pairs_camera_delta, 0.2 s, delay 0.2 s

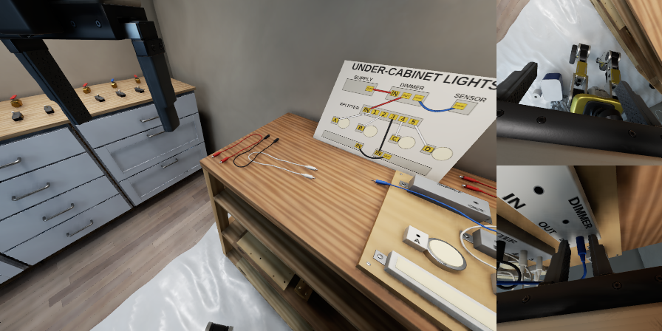R 717 166 317, 35 92 18, 81 -39 45, 26. L -149 -59 195, 0 75 66, 99 10 -11, 110. Base. Head 8 41. Camera 398, 0 -75 -66

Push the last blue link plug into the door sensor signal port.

R: position x=-3 y=-15 z=-6 rotation rx=+0.1 ry=+0.0 rz=+0.0 | L: position x=+0 y=+0 z=+0 | base forward=+0 left=+0 turn_left=+0.0
